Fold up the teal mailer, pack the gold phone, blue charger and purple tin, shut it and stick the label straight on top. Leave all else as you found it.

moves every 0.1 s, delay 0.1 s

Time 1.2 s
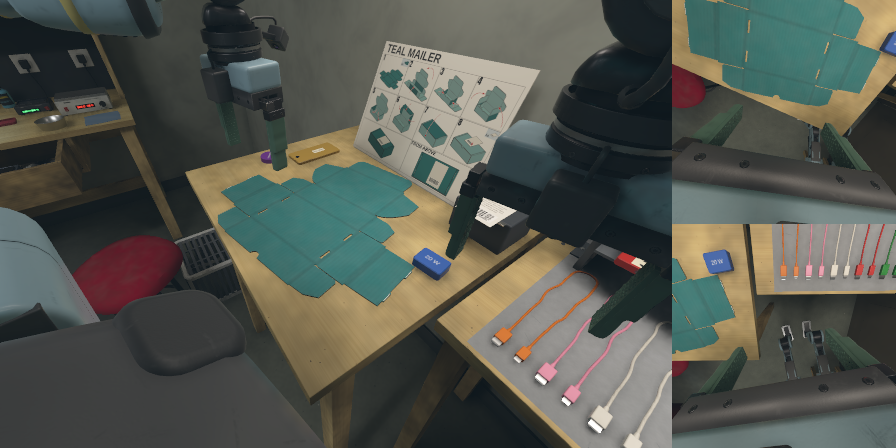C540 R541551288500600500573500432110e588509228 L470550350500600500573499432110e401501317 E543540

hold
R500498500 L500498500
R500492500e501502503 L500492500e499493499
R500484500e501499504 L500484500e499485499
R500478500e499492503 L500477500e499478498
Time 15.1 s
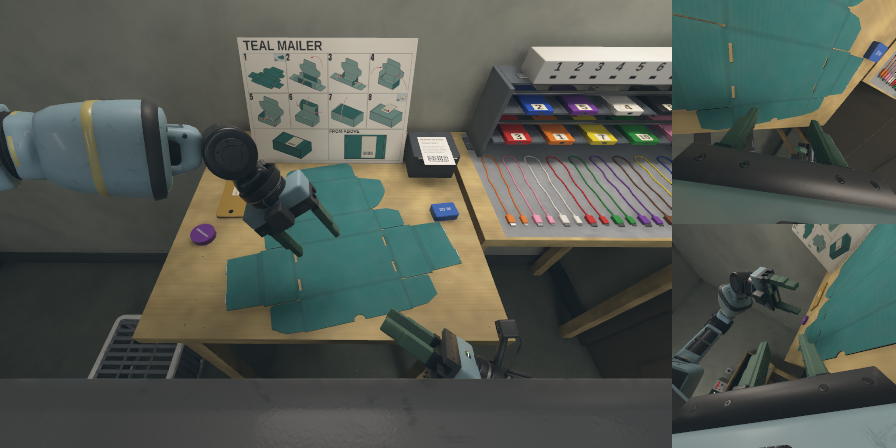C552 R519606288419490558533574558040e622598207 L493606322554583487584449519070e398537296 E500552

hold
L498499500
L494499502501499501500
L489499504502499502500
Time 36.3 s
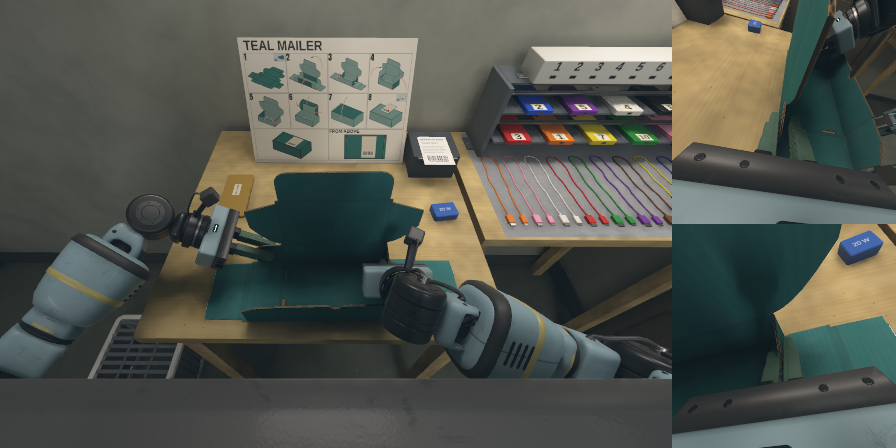C551 R526628325500570572600501500002e599603265 L468620328587549499499500400016e391600258 E500552

L465504511500500501500
L490502518499500498500
L514501508
L528502491500499500500
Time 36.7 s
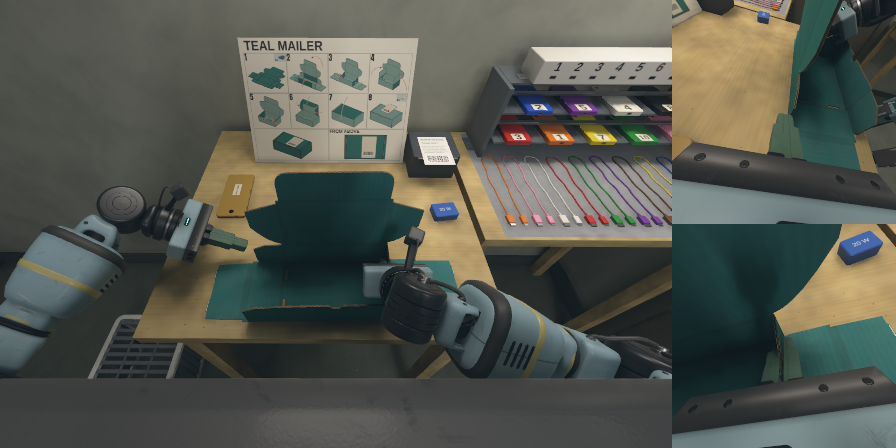C552 R526628325500570572600501499002e599603265 L456622333587550499499500400000e387597259 E500552

L526502474500491501500
L519502466500482501500
L519501473500478500500
L523501485500478500500
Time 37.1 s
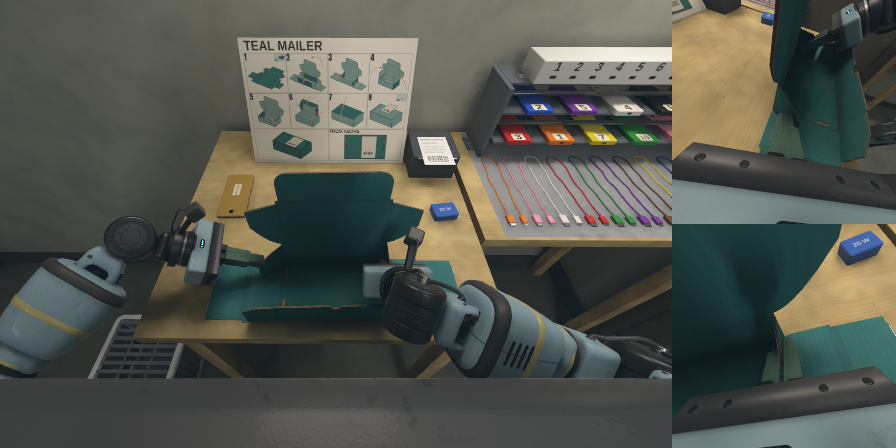C551 R526628325500570572600500500002e599603265 L466622322585551514517500401000e385600248 E500552

L526501491500477500500e498505479
L530500501500478500500e513514489
L535500515500480499500e536528499
L528500518500485499500
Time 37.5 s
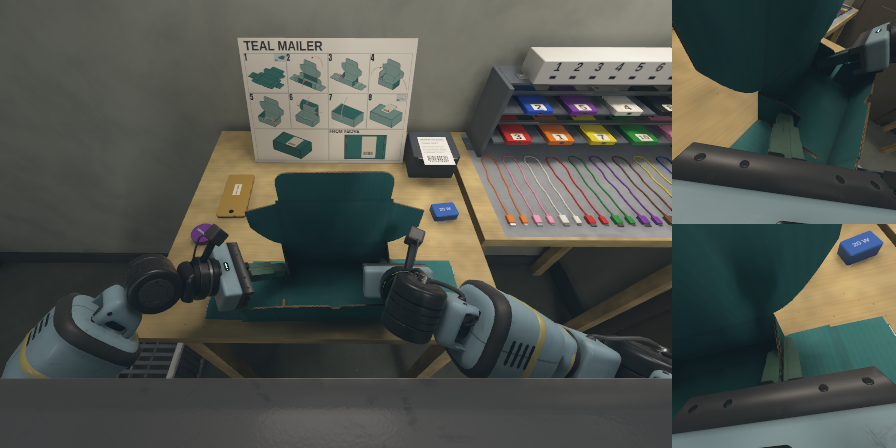C551 R526628325500570572600501500002e600603265 L478622320576550542548500412000e385604239 E500552

L513500510
L489498497493496500500
L465494484481494497500
L452493476471491495500
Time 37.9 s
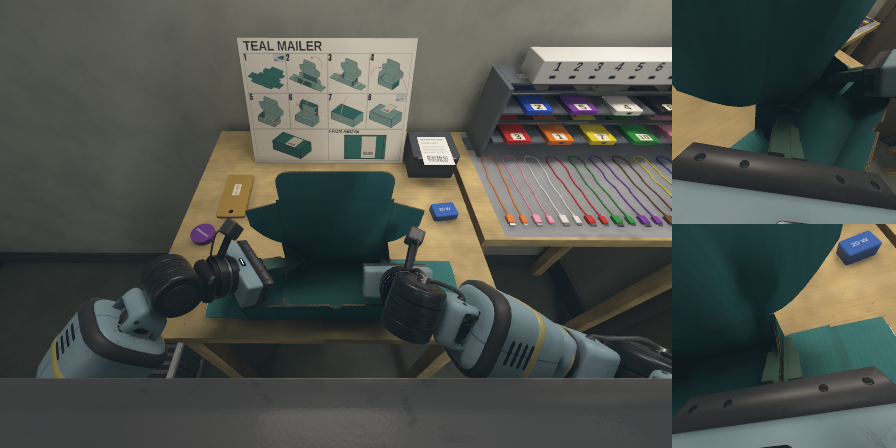C551 R526628325500570572600500499002e599603265 L479621321571553547559492419000e393610239 E500552

L449495473465489494500
L452498471463488493500
L456501468463488493500
L469504462464488494500
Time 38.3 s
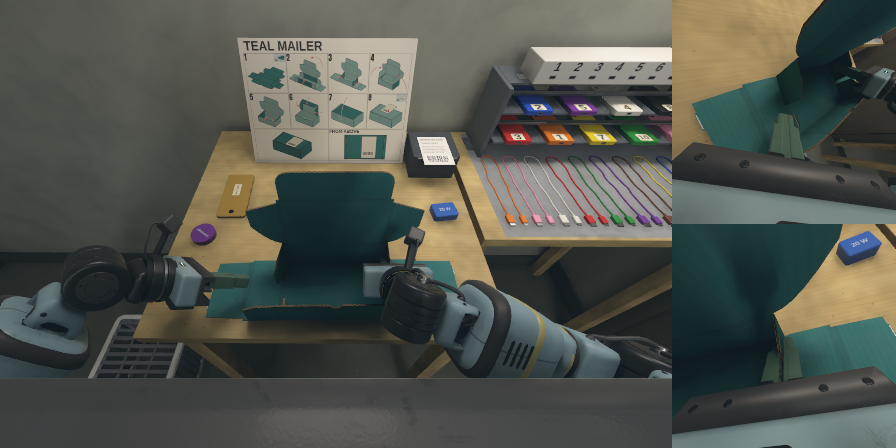C551 R526628325500570572600500499002e599603265 L458619309570566527568451445000e378599233 E500552

L486506455465489494500
L504507461469490494500
L518507477474492495500
L526506494482495497500
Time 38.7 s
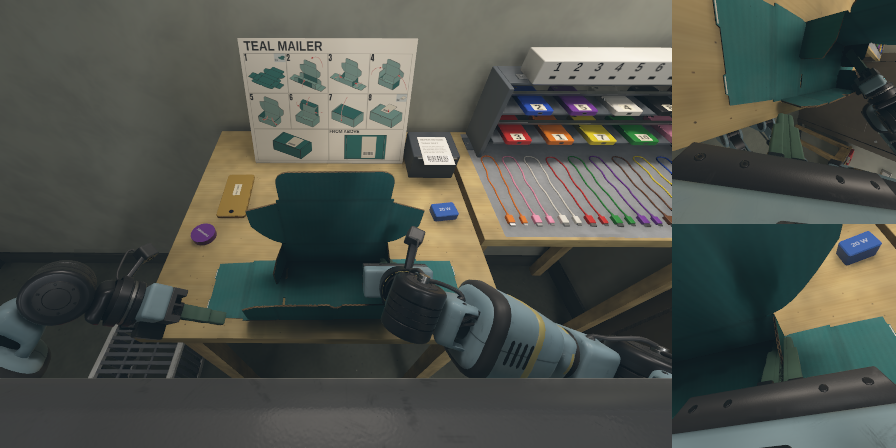C551 R526628325501570572600500499002e599603265 L454622293573568506568428487000e371592225 E500552

L527504508490497499500
L522502522
L516501534499500500500
L521500534500504500500
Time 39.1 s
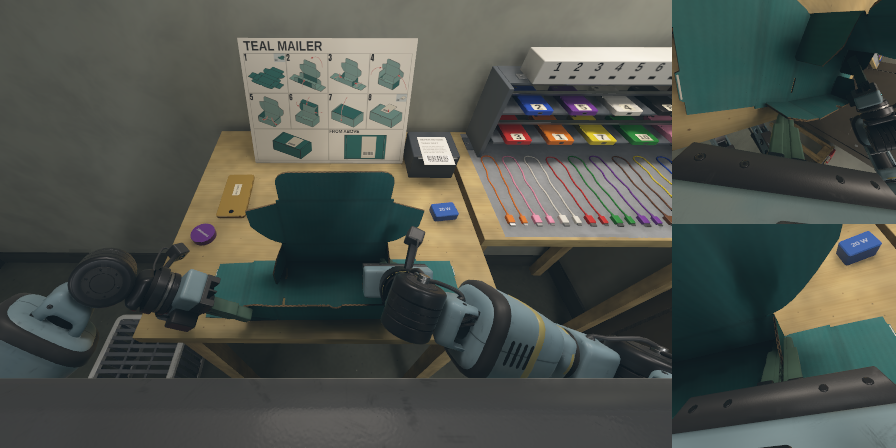C551 R526628325500570572600500499002e599603265 L464623298574567500567426499000e378599234 E500552

L534500526500509500500
L541500508500512500500
L541500489500513500500
L529501484500510499500
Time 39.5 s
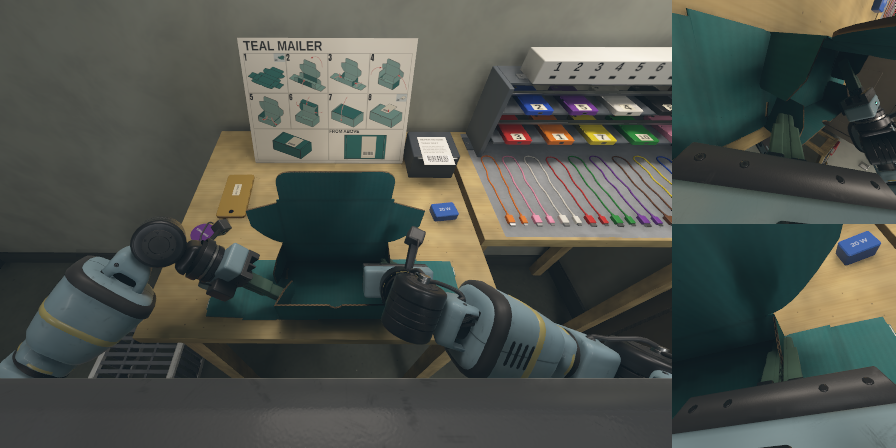C552 R526628325501570572600500499002e599603264 L478623305573567489566426490000e391604251 E500552

L513500492
L503500499500501500500
R502511501503500499500
hold
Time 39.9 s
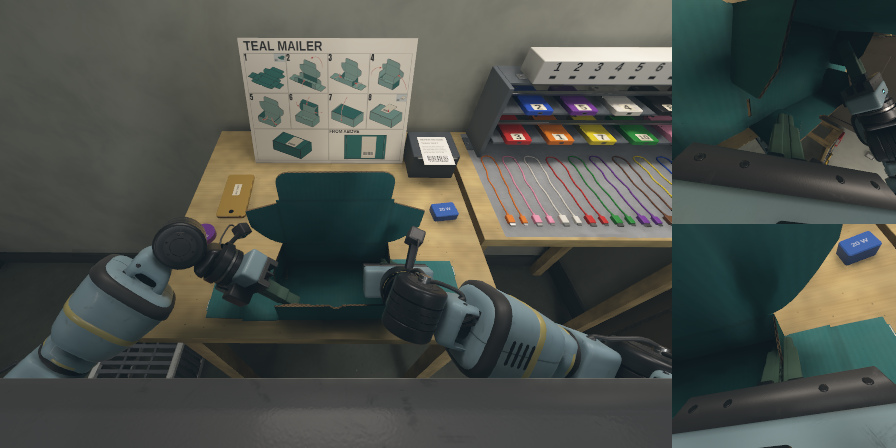C551 R526628325500570572600500499002e599603265 L484623301573567484565425485000e395606254 E500552

hold
L496500502500499500500
L477494510500496499500e489496494
L457488520500494499500
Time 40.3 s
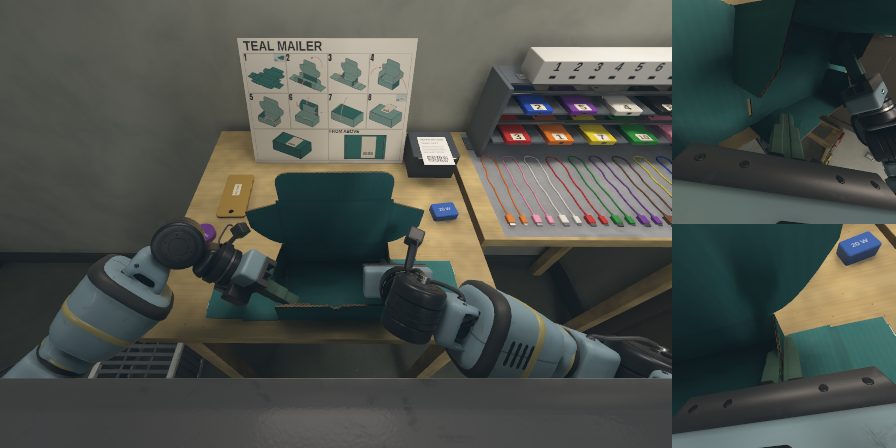C551 R526628325500570572600500499002e599603265 L482622302573567485565425486000e394606253 E500552

L448486525500492499500
L447486526499492499500
L448488526499492499500
L449489527500492499500
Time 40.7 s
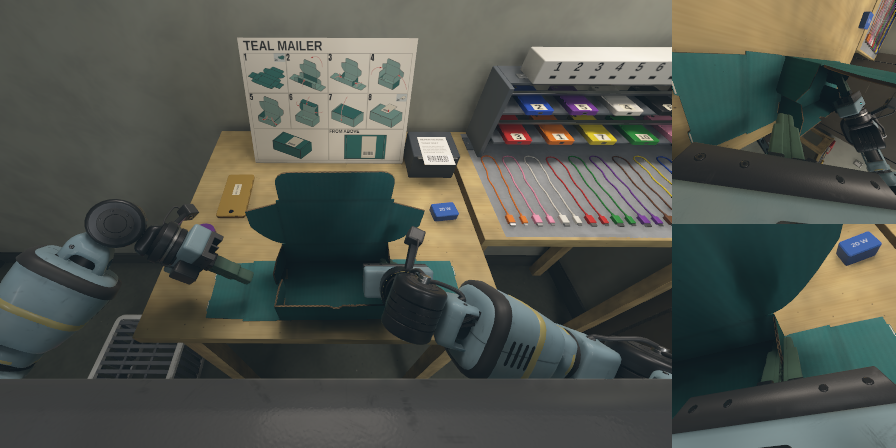C551 R526628325500570572600500499002e599603265 L459616313575565493565424494000e385599250 E500552

R502510501503500502500 L451496522500493499500
R503510501503500505500 L454504515500495499500
R503510501503500507500 L456518506500497499500
R503510501503500508500 L461529499
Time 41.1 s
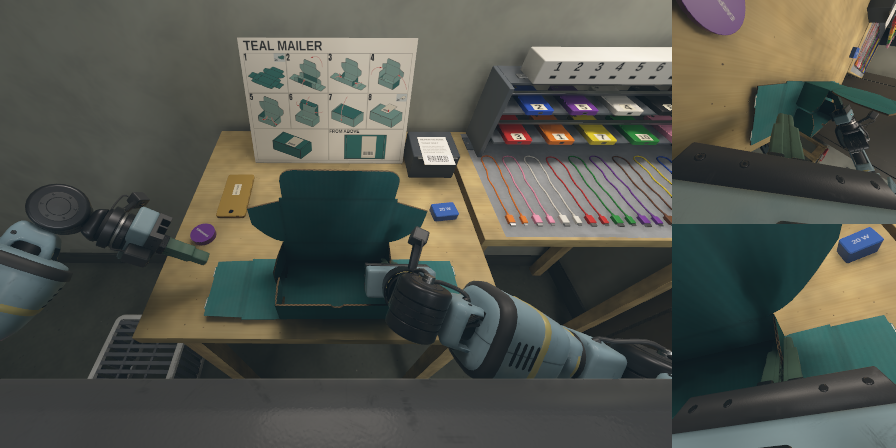C551 R527628325497570572600505499002e600603264 L438616321577564500564423500000e378594248 E500552

R502510501503500507500 L477530497
R502510501503500505500 L498524498
L525517500
L544511502
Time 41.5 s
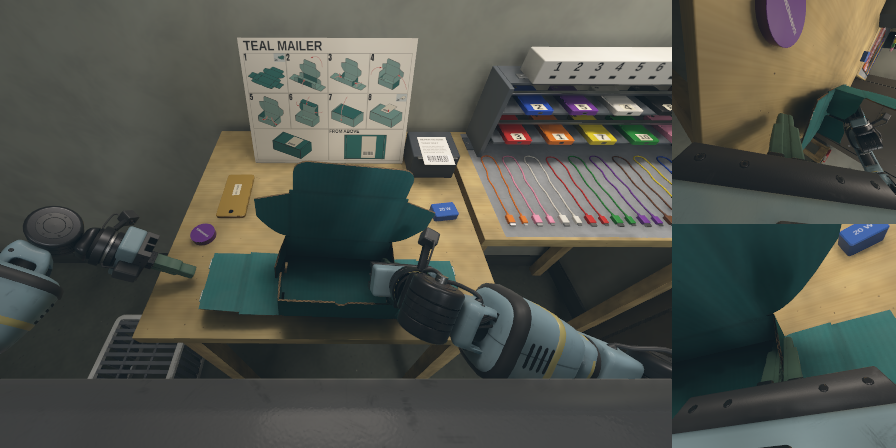C551 R527628325491569572599514499002e604602261 L432627320577563501563423500000e377594243 E500552

L548505502500500500500
L543502501500500499500
R501510501503500497500 L536500501500500498500
R500510501503500494500 L530499502500500497500
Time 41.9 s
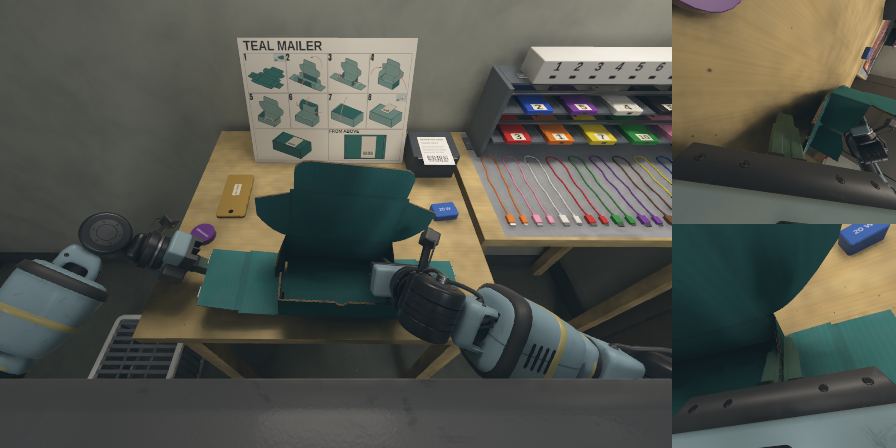C551 R527628325491569572599514499002e604602261 L451629320578563501563422500000e383600246 E500552

R500510501503500492500 L520497502
R500510501503500492500 L513493501
R501511501503500493500 L512486501
R501511500503500494500 L518481501500500498500
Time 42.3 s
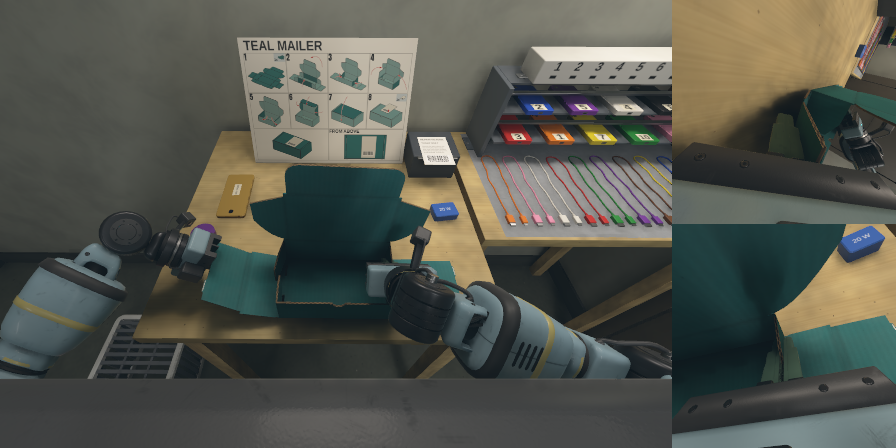C551 R527628325497570572600504500003e601603263 L459627320579561501561421500000e387603248 E500552

L524480501500500497500
R501512499501500497500 L525482501500499498517
L519480501502497499500
L511477501504495499540
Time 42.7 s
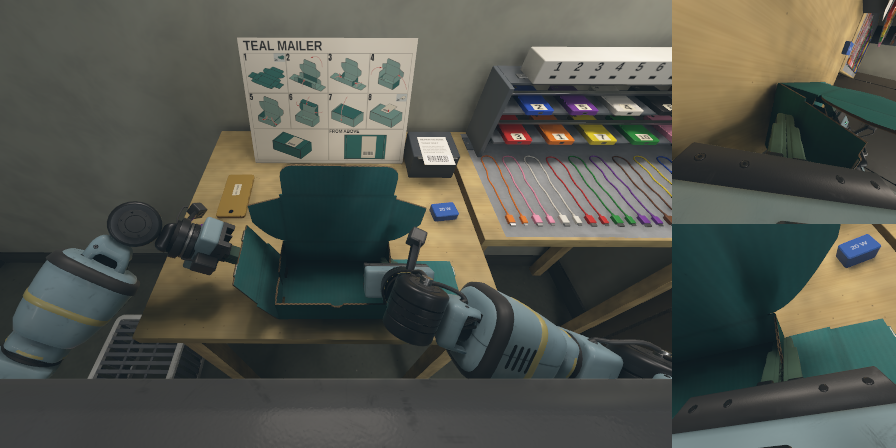C551 R526628325500568573600501499003e600603264 L468618320581559502559419501007e390603251 E500552

L509485501507490500527
L511495501510487503518
L514503501511488514500e493494501
L514507501510489526500e497488522
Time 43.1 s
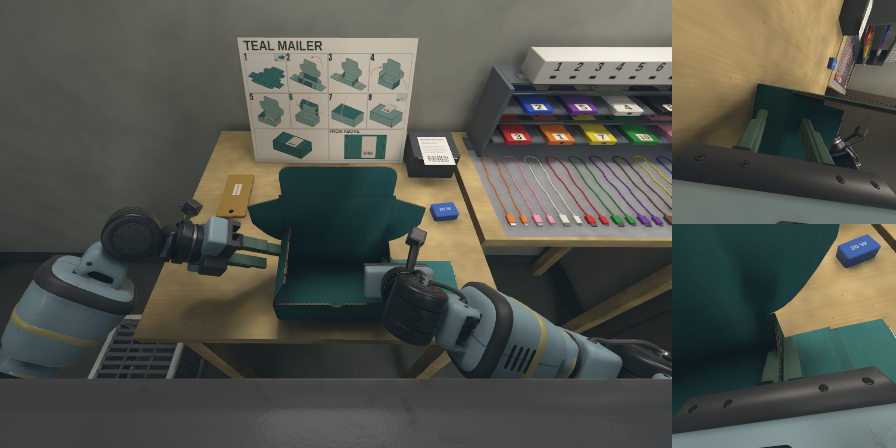C551 R527628325500568573600501499003e600603264 L473613320576561521562422500046e390604248 E500552

L511510501509492531500e511493530
L508512501507495531500
L505511501506496530500
L503512501507496530497
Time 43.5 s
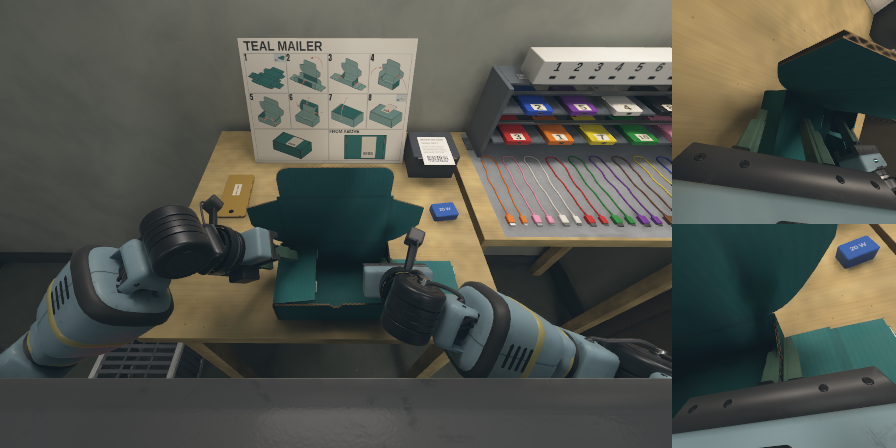C551 R526628325501568573600500499002e599603264 L477617320541583538590455500047e393601259 E500552

L501517502513496530500
L498522502520496530500
L497523500517498521500
L498521500508500510500
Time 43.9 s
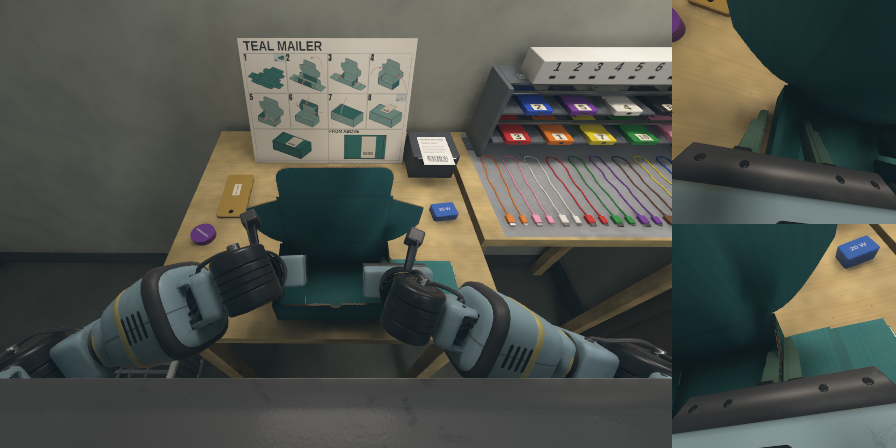C551 R526628325501568573600500499002e599603264 L477624320504581559600495500044e404603267 E500552

L497516501501500503500
L495509501499500501478
L494503501e493497500
L494501501500500500465e493496500
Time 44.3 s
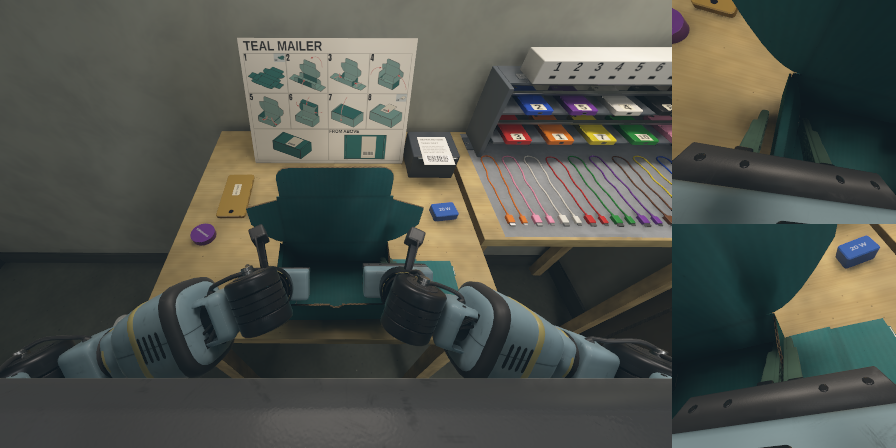C551 R526628325501568573600500499002e599603264 L476628320501579562600499500036e404604266 E500552

L491500502
L492499502
hold
hold
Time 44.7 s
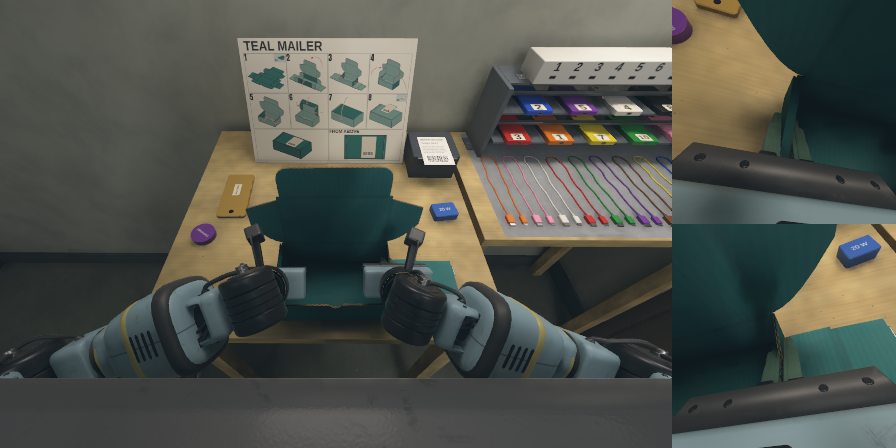C551 R526628325500568573600500500002e599603264 L475628320501579561600499500009e403603266 E500552

hold
L498507501
L498514501
L498518501
L498520501
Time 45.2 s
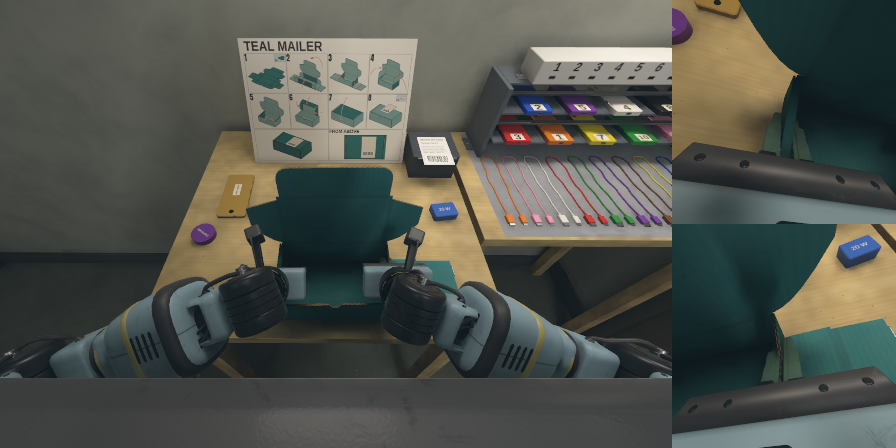C551 R526628326500568573600500500002e599603264 L475628321501579562600498500010e402604266 E500552

hold
R502511499500500499514 L498518501500500502503
R502509499
R502502498500500500513 L498516502
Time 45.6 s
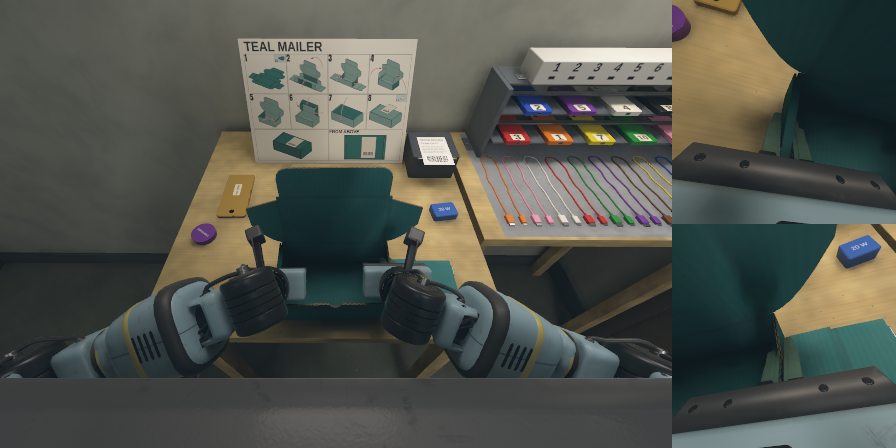C551 R526628326501569573600500499009e599603265 L475629320501579561600499500013e403604266 E500552

R504486490497499500500e506495504 L498509503
R506472483493497501500e510490507 L498502503
R514467484488495509500e526483499
R522471486484492518496 L499502503504499500495
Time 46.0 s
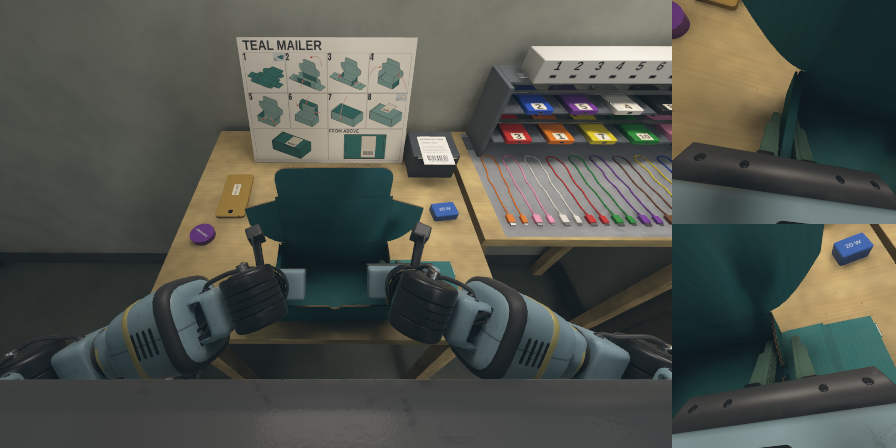C552 R528622320499574567600500501022e600601266 L475629319500581559600500500013e403604265 E500552

R529479492482491522500
R533489500481491522500e546478467 L500504502502500500500
R536495507481492522494e532489464
R537499511481492523500e518499469 L499504501
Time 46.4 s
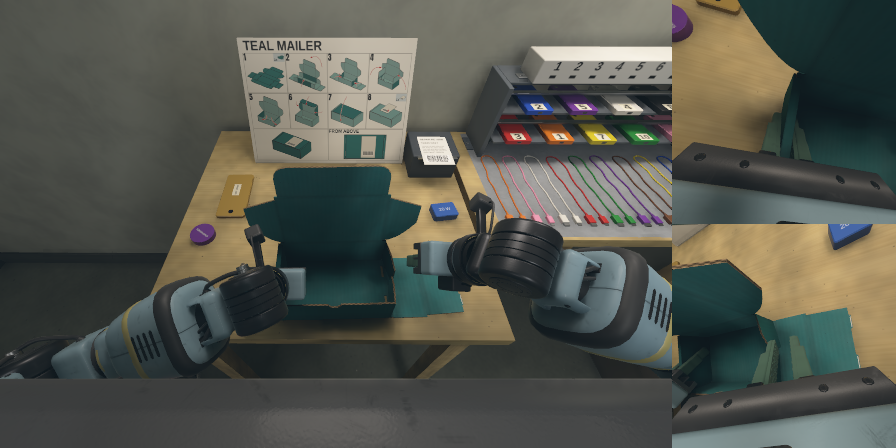C551 R539613317469584544595530509018e620591257 L475629320500580560600499501010e403604265 E500552

R538501512481491523496e506505480
R539506510480491524500e500505491 L499504501502500498500
R539511507481491523494 L499504501502500495500
R541521502486493517500 L498504501502500493500
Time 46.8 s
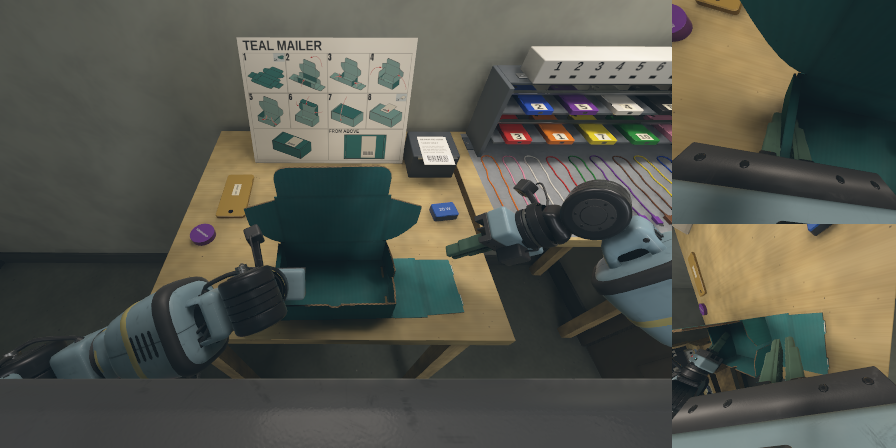C552 R556614322437576514577563506006e624591247 L475629320501580560600498501009e402604265 E500552

R539530499492496510500 L498504501502500492500
R525531497 L499504501502500493500
R504526497499500501500 L499504501502501495500
R477519499
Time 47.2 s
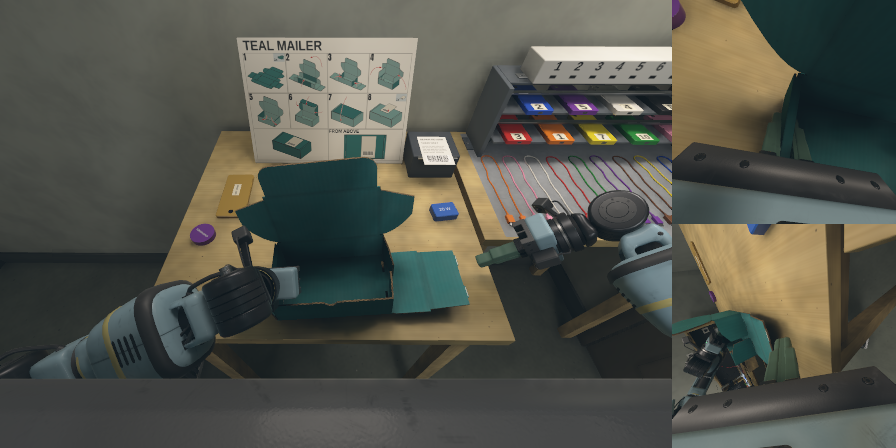C552 R572624322423564500564577501000e624593246 L474629320509579561599487501009e398603261 E500552

R457513500
R452506499500500500500
R457502499500500501500
R464500500500500502500 L500504501501500503500
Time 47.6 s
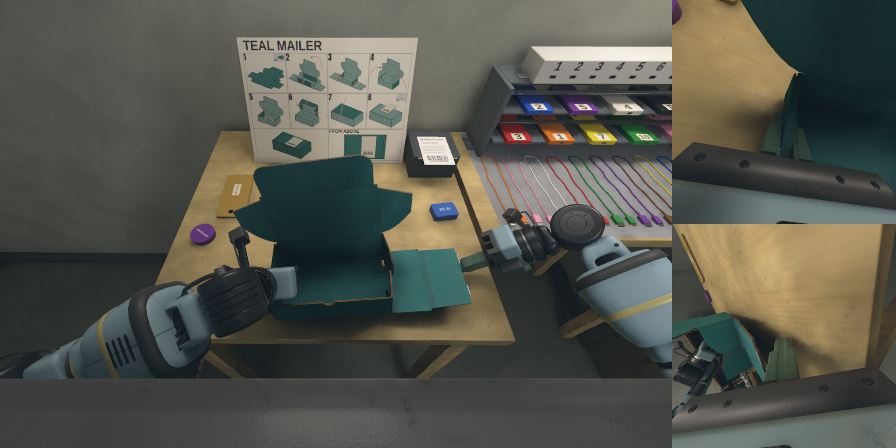C552 R557630321423564500564577501000e618598247 L474629320512579561599485501009e397603261 E500552

R469499500500500502500 L500504501501500507500
R479496500 L500504501501500508500
R488493500500500501500 L500504501501500508500e508499508
R488487500 L500504501501500507500
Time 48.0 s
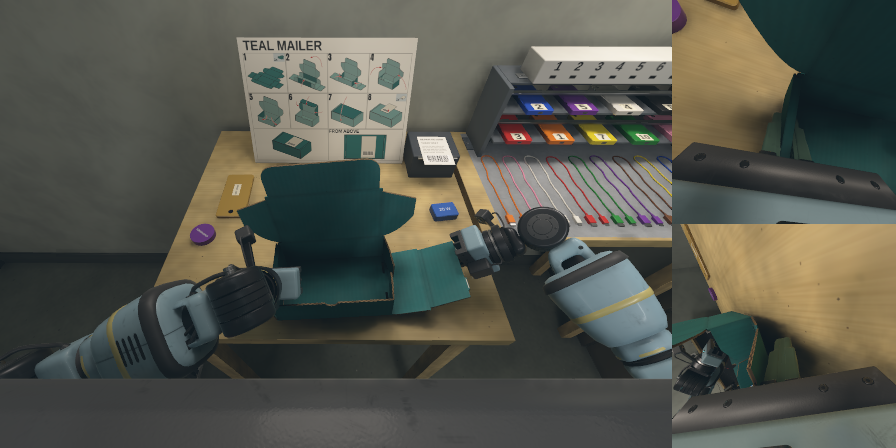C552 R544629321422562500562578501000e613601249 L474629320506579561600492501009e400604263 E500552

R484481500500500502500 L500504501501500505500
R479480500500500503500
R477482500500500502517
R482480500502502501500
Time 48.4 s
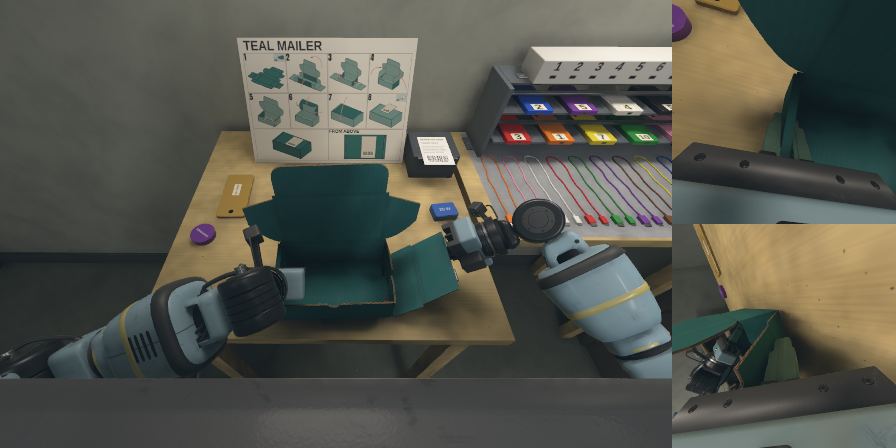C552 R537622321420560500560580501000e612602252 L475629320501580561600498501009e402603265 E500552

R489478500504506501535
R491485500507510501500 L500504501501500502500
R489495500510513498516
R486503500511513484500e511491502
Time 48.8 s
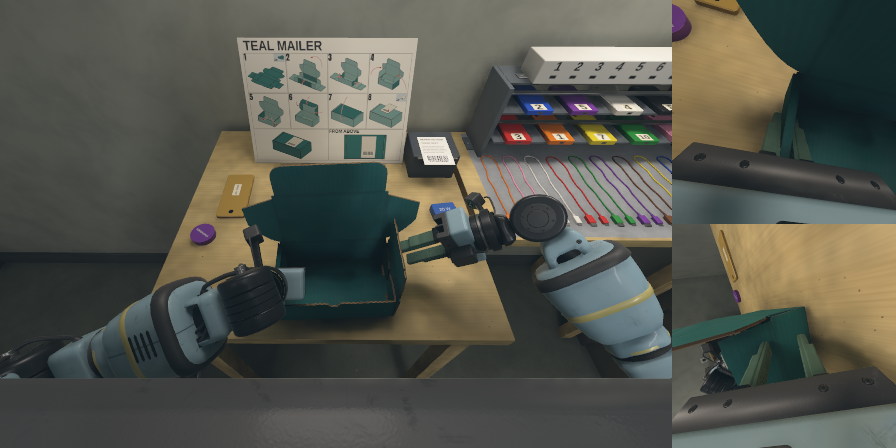C552 R531614321420559510559581501040e611602251 L475629320501579561600498501010e402603265 E500552

R485508500511511472500e511477527
R489510500511508468500e497483534
R493512500509505469500
R495512500507504470500
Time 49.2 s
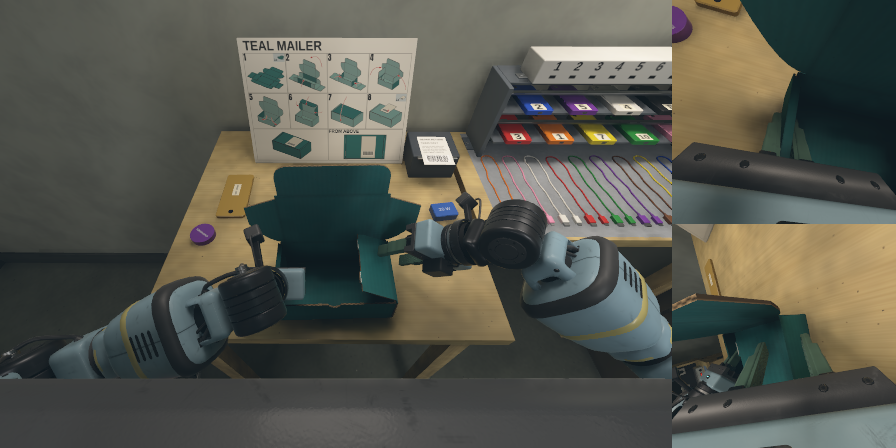C552 R526616321447578534583556502046e613597258 L474629320500579561600499501009e402603265 E500552

R497513501508504470497
R500518501515504471500
R502523501522503473500
R503524500516502482500
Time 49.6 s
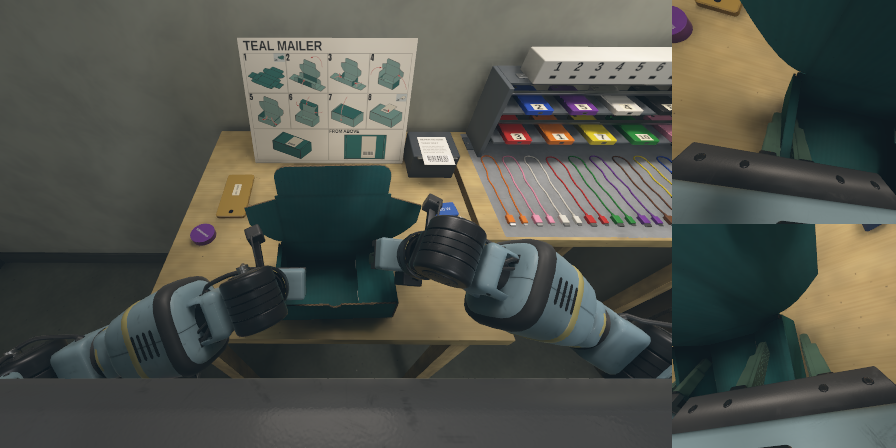C552 R525621321485585550599516502044e601598268 L475629320500579561600499501009e403603265 E500552

R502520500506501492500e496504497
R504514501e503500498
R506507501500500499478
R506503500
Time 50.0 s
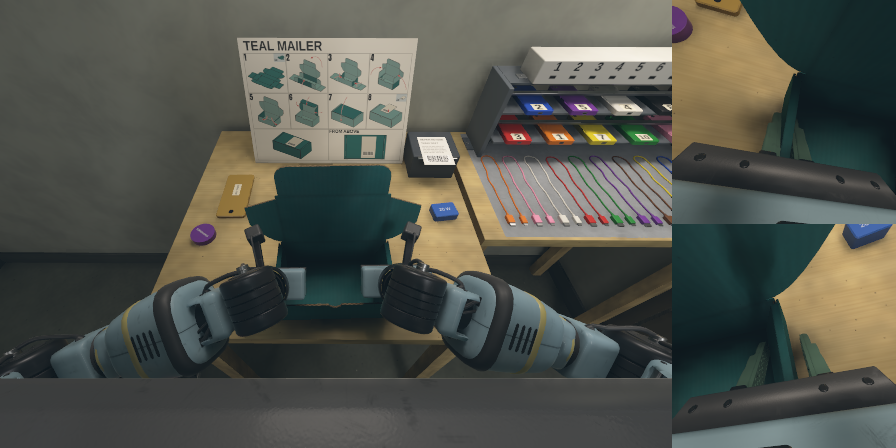C551 R525629321499578562600500501044e599601268 L475629320500579561600499501009e402603265 E500552

R509502501499501499471
R510501502
R507501502
R504501501
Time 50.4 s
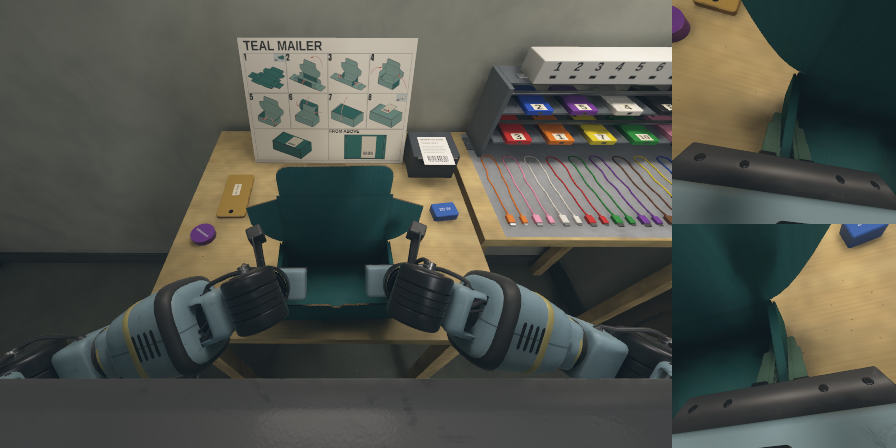C551 R526628321498579561600501501009e600600267 L475629320501579561600499500009e403603265 E500552

hold
hold
R503508501
R503515501
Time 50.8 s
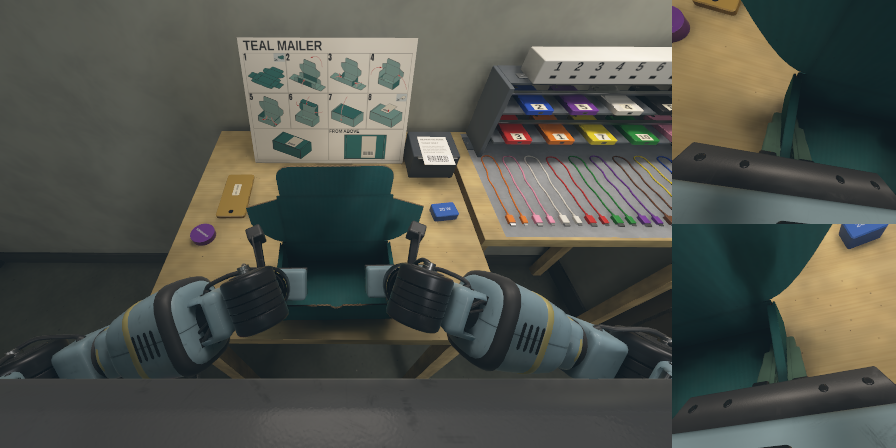C552 R527628321499579561600500501009e600600267 L475629320501579561600499500009e403603265 E500552

R503519501
R503520501 L497504501
R503520501
R503519501500500499503
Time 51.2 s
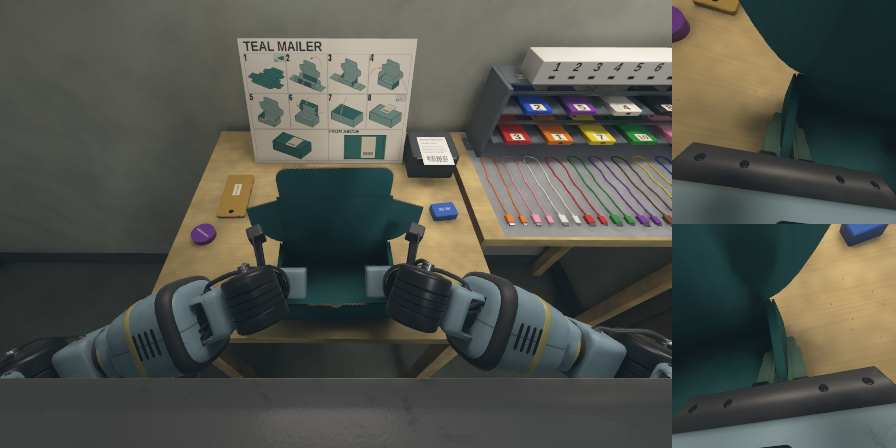C551 R526630321499579561600500501010e600601267 L475629321501579561600499500009e403603266 E500552

hold
R503516502
R503509503
R503503503
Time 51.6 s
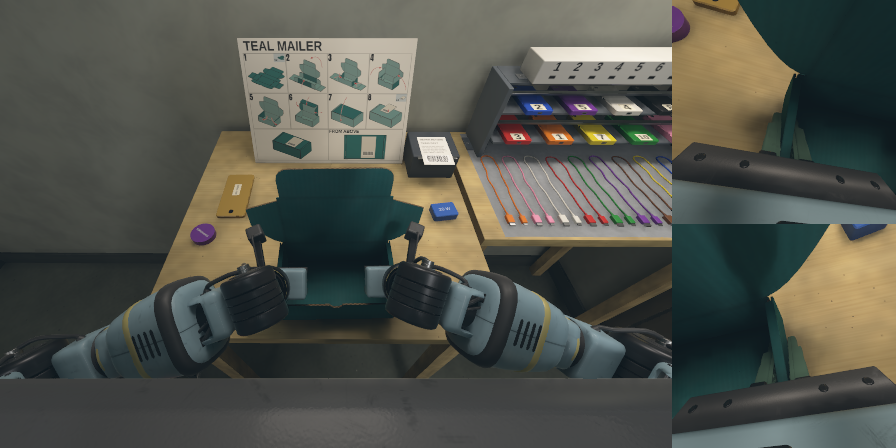C551 R527630321499581559600500501013e600601267 L475629320501579561600499500009e403603266 E500552

R503502504
R502502503505500500495
hold
R502504502
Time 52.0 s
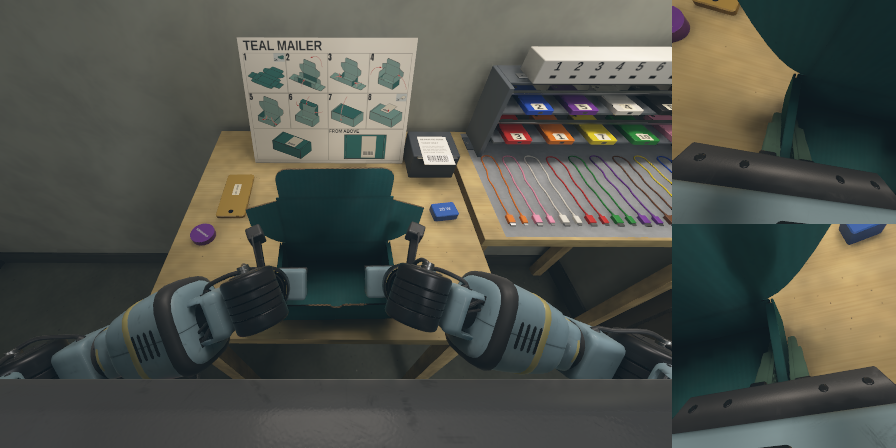C551 R527629321499580560600500501010e599601267 L475629320501579561600499500009e403603266 E500552

hold
R503504505 L497504503
R503504517 L496504516
R503504532e498493510 L496504531
R503504540e496491513 L496504539
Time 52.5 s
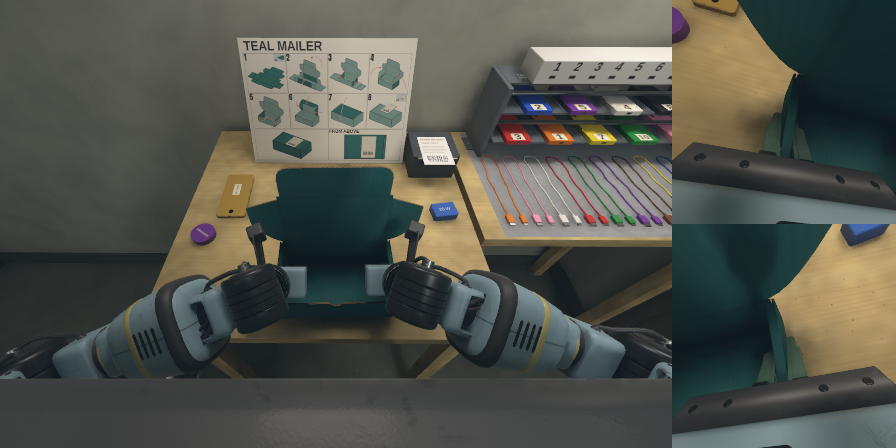C551 R526629325499580561600500502010e599600270 L475629324501579561600499500009e404602268 E500552

R503504540e495492512 L496504539
R503504539 L496504538
R503504536 L496504535
R503504524 L496504523
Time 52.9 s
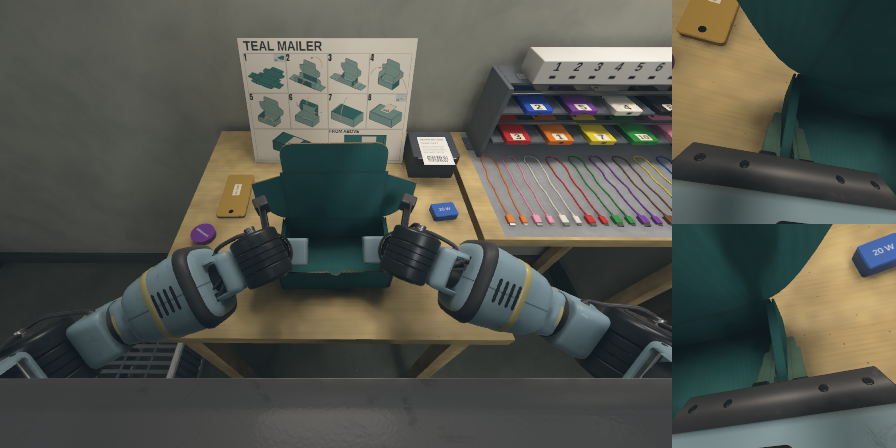C551 R526630339499579561600500502010e596597274 L475629338501579561600499500009e406600273 E500552

L496504510
R504504504
hold
R504503503502501500515 L497503503501499501515
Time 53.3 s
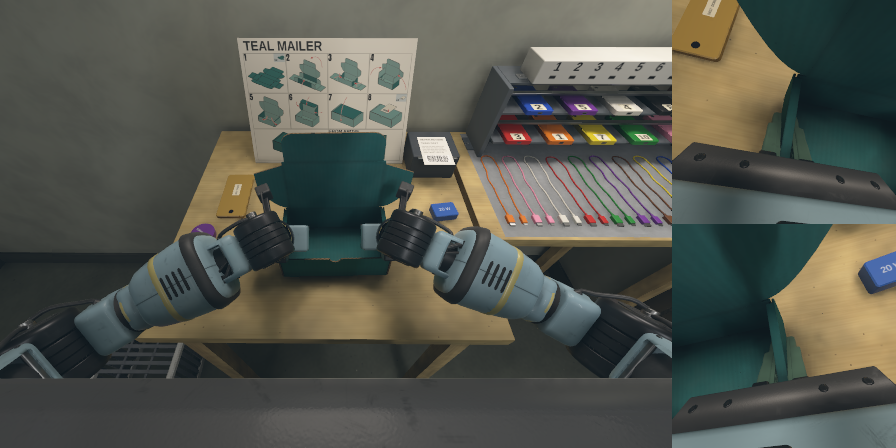C551 R526630344499579561600500502010e595596276 L475629343501579561600499500009e407599274 E500552

R504500503 L497500503
R503494503501500499521 L498494502501500500515
R502478501 L499477500e496491507
R501459497 L499460497e496486512
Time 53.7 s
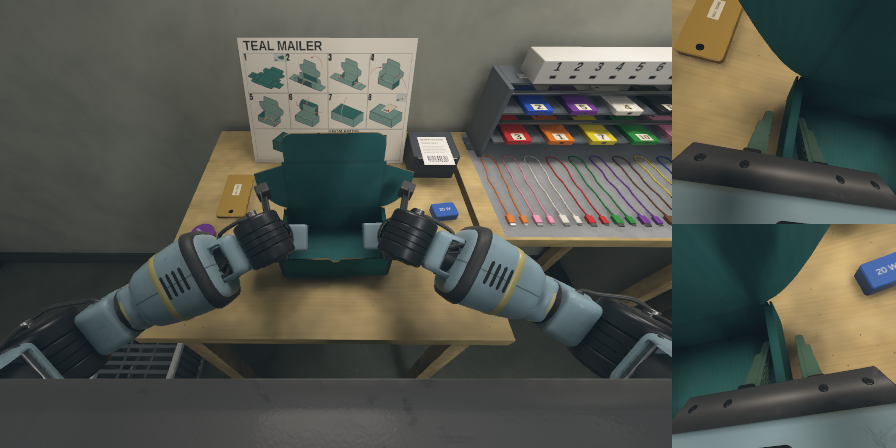C552 R527628344500579561600499501034e595596276 L474628343499579561600500501034e407599274 E500552

R508456493 L492456493
R517462492500500500507e516485504 L483462491499500500503
R529473495497499500500e525483498 L470473495497500500500
R539485499494498500519e532483492 L459484499495500500520
